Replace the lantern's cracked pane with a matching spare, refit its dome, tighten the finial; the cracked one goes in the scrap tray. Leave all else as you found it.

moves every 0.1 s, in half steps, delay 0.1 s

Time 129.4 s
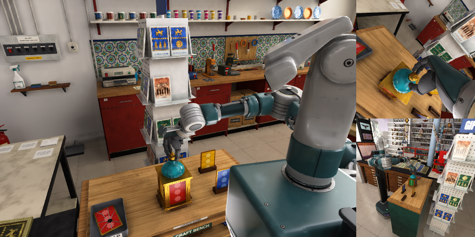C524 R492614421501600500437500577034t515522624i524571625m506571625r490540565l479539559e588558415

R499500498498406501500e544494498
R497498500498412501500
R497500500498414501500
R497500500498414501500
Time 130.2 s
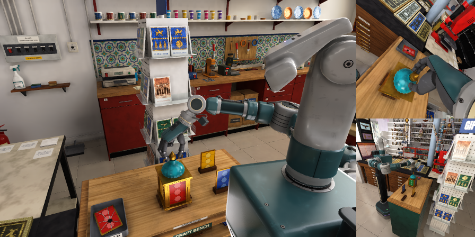C524 R492614421500600500409500458034t515522624i524571625m506571625r490540566l479539559e594573417

R498500497502384499500
R498500497502382499500
R496500495502382499500
R498500497502382499500e367448444
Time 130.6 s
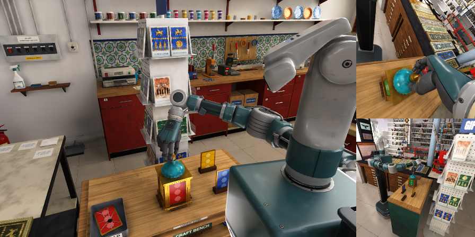C524 R492614421500600500468499405034t515522624i524571625m506571625r490540566l479539559e573577414

R499498496502400499500e387440444
R502494499502444499500
R503498498502480499500
hold
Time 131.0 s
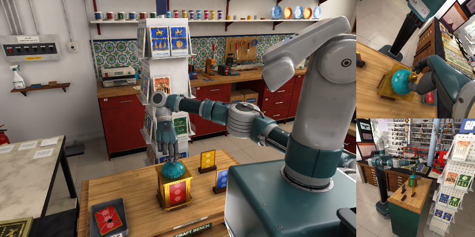C524 R491614420500600499523499403034t515522624i524571625m506571625r490540566l479539559e552569405

R503500500
hold
hold
Rt500504500i500496500m500495500
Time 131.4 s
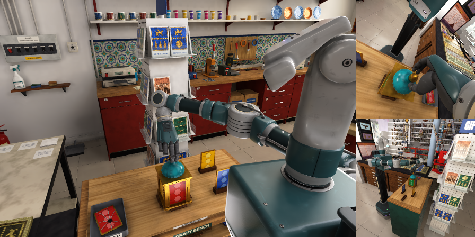C524 R491614421500600500524500403034t515522624i523571625m506571625r490540566l479539559e551569405

Rt500505500i500495500
Rm500495500
Rt499504500i500495500m500495500
Rt499499500i500495500m500495500
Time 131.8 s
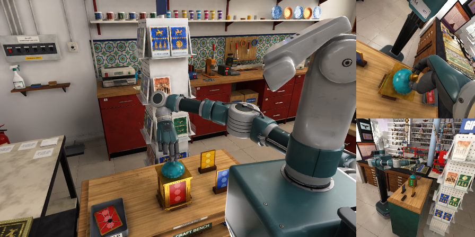C524 R491614421500600500524500403026t515526624i523567625m506566625r490540566l479539559e551569405

Ri500495500m500495500
Rt500504499i500499499m500498499
Rt501513497i499497499m500496498r500501498l500501498
Rt502521494i499494497m500493496r500500497l500500497
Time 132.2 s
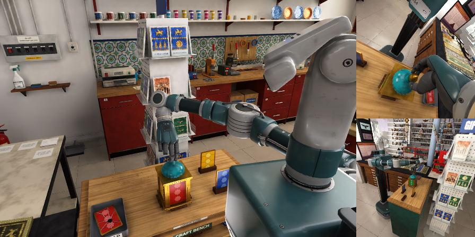C524 R491614421500600500524500403023t515525624i524564625m506563626r490540566l479539559e551569405

Rt502521494i499491497m499491496l501500497
R502498496500506500500i499490497m499490496r500500497l501500497
R502498496500522500500r500500497
R502498496500546500500l500500498
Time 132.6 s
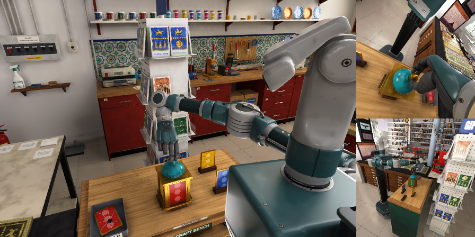C524 R491614421500600500520500402020t515528624i524564625m506563625r491540562l479539556e552569405

R502498499501578502500r500500497l500500498e588498541
R503498498501604502500
R503498498500616500500r499500497l500501498
R502498499498618501500e628482527
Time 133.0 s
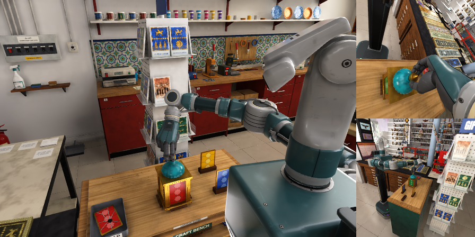C524 R491614421500600501463501407020t514528624i524563625m506563625r491540559l479539553e568569412

R502498499500618503500
R502498496501614502500r500501499l500501499
R500498497501604502500e566418487
R500498497501596502500e533390471
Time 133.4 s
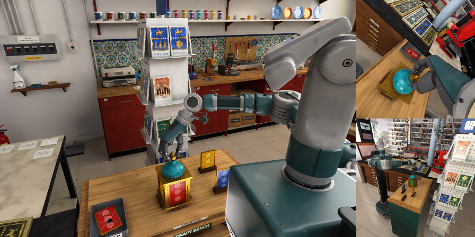C524 R492614421501600500407501463020t513529624i524564625m506563625r490540557l478540552e591563416

R500498497501588502500t505519494r500501499l500501499
R499498496501582502500e474374444
R499498496500576500500
R499498496502574499500r500502499e418370405
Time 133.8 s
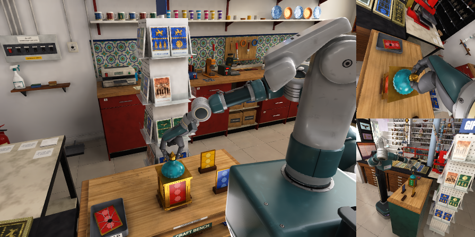C524 R492614421499600499403500523020t514529624i524564625m506564625r490541556l478542551e593539408

R499498496502572499500e408394402
R500498497502572499500e421432422
R500498497502580499500e444474460
R500498497502596499500e454510493
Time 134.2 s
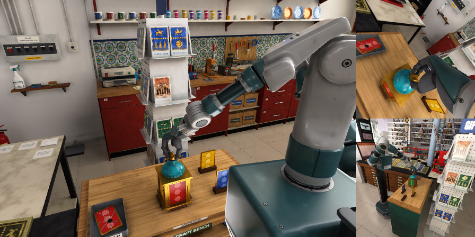C524 R492614421500600499426500568020t514529624i524564625m506564625r490543556l478542551e578518390

R499498498502610499500e454538519
R499498498502616499500e450562537
R499498498502618499500e442582546
R500498497502618499500e437598547
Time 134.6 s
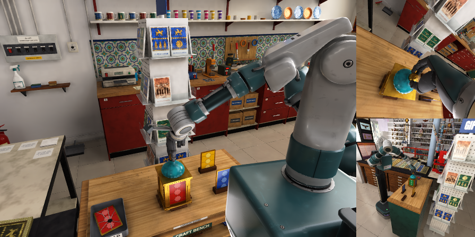C524 R492614421499600499494501600020t515529624i524565625m506564625r490543556l478542551e569524392

R502498499500618497500e436614542
R502498499499618498500t504518495i497489497e436626535
R502498499499618498500e438624521
R503500498499618498500e434582493
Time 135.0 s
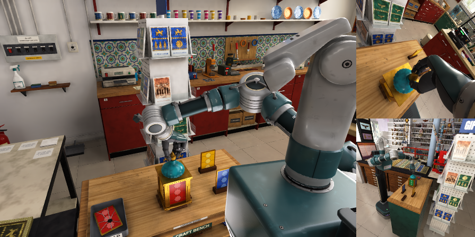C524 R492614421499600500569501572020t516529624i524564625m506563625r490543556l478542551e557545401

R503498498500596497500e442526472
R502498496502552499500
Rt502520494i499490497m500492497
R503498498500502500500
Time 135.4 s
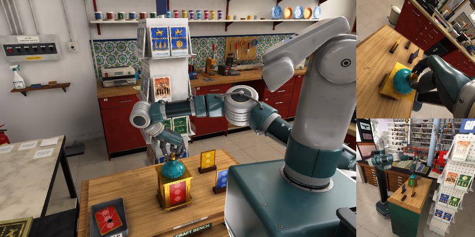C524 R492614421500600500597500526020t517528624i523564625m506562625r490543556l478542551e547554398

hold
hold
R503498498500498500500t500511497i499494498m500496498
R503498498500494500500t500501500i500499500m500499500
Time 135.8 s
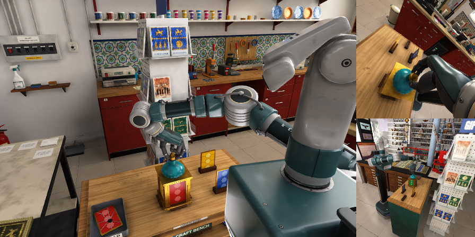C524 R492614421500600500597500526020t517528624i523564625m506562625r490543556l478542551e547555398

R503498498500482500500t500499500i500501500m500501500
R503500498500464500500t500499500i500502500m500502500e520504515
R502500499500432500500t500499500i500502500m500503500e541508529
R503500500500404500500t500498500i500502500m500503500e561506539
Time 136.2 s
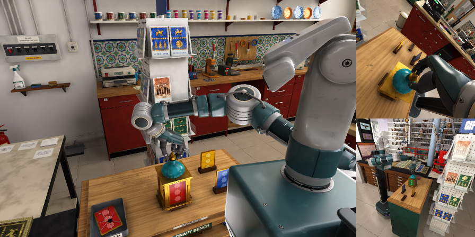C524 R492614421500600500590500543024t517526625i524566626m506564625r490543556l478542551e549554399

R502498499500388500500t499495500i500505500m500507500r500499502l500499501
R502498499500386500500t498496500r500498506l501498505e583504541
R500496497500386500500t498498500r500499504l500499504e592516542
R500500497500386500500r500497505l500499503
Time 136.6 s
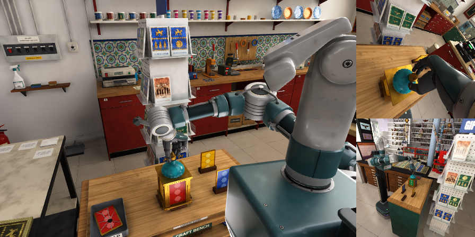C524 R492614421500600500534500594034t516522625i524571626m506571625r490541559l478540554e563554407

R500500497500384500500m501500500r500498504l500500502
R500500497500384500500e604516525
R499500498500384500500
R500500500500386500500r500500502l500500502e590528514
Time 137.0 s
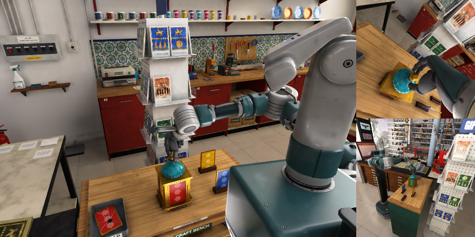C524 R492614421501600500454500589034t515522625i524571626m506571625r490539564l478540556e583558414

R500500500498396501500e568512505
R499500498498406501500r500501501e546498500
R496498498498412501500r500501501l501499502
R497500500498414501500
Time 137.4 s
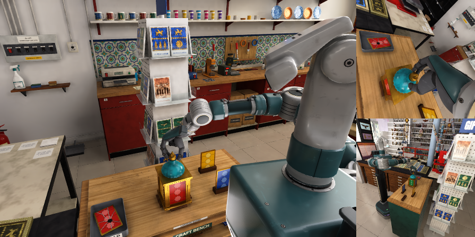C524 R492614421501600501407500536034t515522625i524571626m507571625r490540565l478540558e597560415

R497500500500414500500
R499500498500410500500
R498500497500404500500e448554505
R498502497500396500500
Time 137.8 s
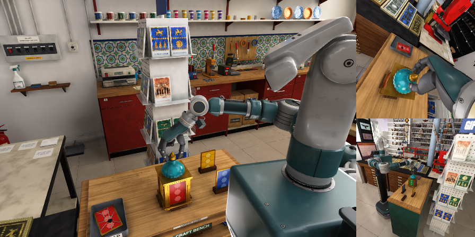C524 R492614421500600500403500475034t515522625i524571626m507571625r490540566l479539559e596570417

R498500497500390500500
R496500495500386500500
R496500495502384499500
R498500497502384499500
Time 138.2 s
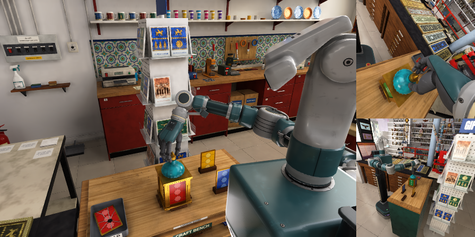C524 R492614421499600499448499414034t515522625i524571626m507571625r490540566l479539559e579578416

R498498497502384499500
R499498496502404499500e391446445
R502498496503446498500
hold
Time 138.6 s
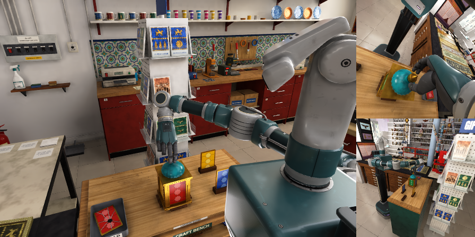C524 R491614420500600499518499402034t515522625i524571626m507571625r490540566l479539559e554573407

hold
hold
hold
Rt500503500i500497500m500497500
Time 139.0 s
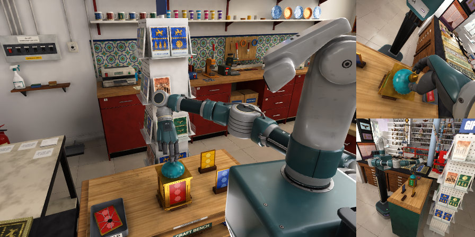C524 R491614421500600500520500402034t515522625i524571626m507571625r490540566l479539559e552570405

R500500497t500506500i500494500m500495500
Rt500506500m500495500
Rt500506500i500494500m500495500
Rt500500499i500494500m500495500
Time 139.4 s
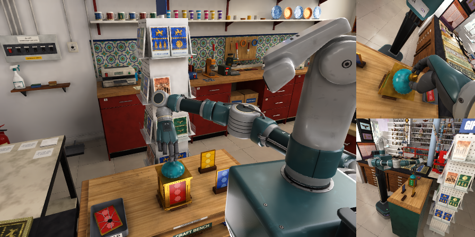C524 R491614421500600500520500402025t515526625i524566626m507566625r490540566l479539559e552570405

Ri500499500m500495500
Rt500505499i500497499m500498499
Rt501515497i499495498m499497498r500500498l500501498
Rt501522494i499491497m499494496r500500497
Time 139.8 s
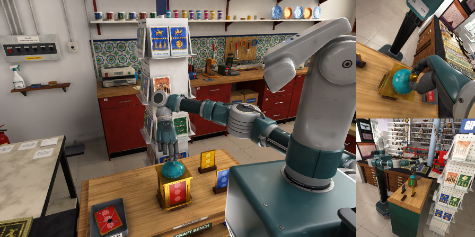C524 R491614421500600500520500402023t515526624i524564626m507563626r490540566l479539559e552570405

Rt501517496i499492498m499494498l501500497
R502500496500502500500m500494498r500500497l501500498
R502500496500514500500r500500497l501500498
R502500496500532500500i498491497l500500498
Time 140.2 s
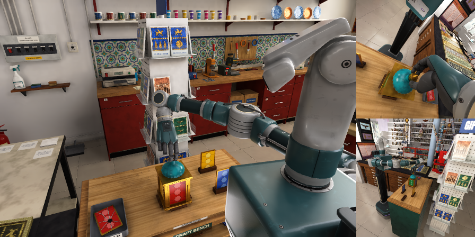C524 R491614421500600500519500402021t515528624i524564626m506563625r491540563l479539556e552570405

R500500497500566500500t502518494i498491497m500493497r500500497l500500498
R500500497501596502500t503520494i498491497m500492497l500500498e605506547
R502500499500612503500t503521494i498490497r499500497l500501498
R503500498500616503500l500501498e628490534
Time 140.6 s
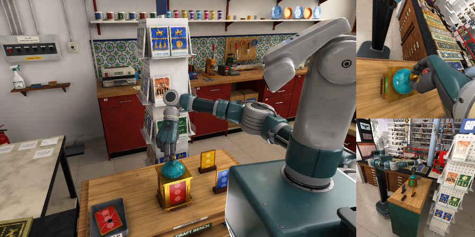C524 R491614421500600501468501405020t514528624i524564625m506563625r491540560l479540554e566571412

R500500497498618501500r500501498l500501498
R500500497500616500500e602456507
R500500497501606502500
R500500497501596502500t505520494m499491496r499501499l500501499e550410483
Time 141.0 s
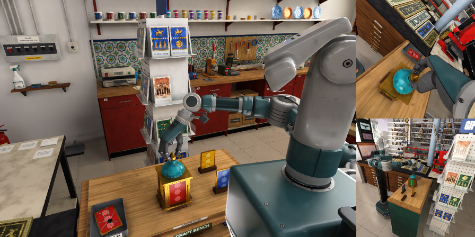C524 R492614421501600500409501458020t513529624i524564625m507564625r491541557l479541552e590567416

R499500496501588502500
R498498497500582500500
R499498498500576500500r500502499e474390454
R499498498500574500500
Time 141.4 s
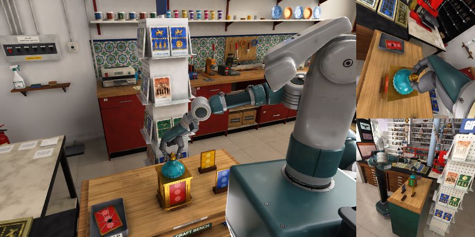C524 R492614421500600499402500518020t514529624i524564626m506564625r490542557l478542551e596547412

R500498497502574499500e451414450
R500500497503574498500e456462473
R499500498503578498500e461496492
R499498498502592499500
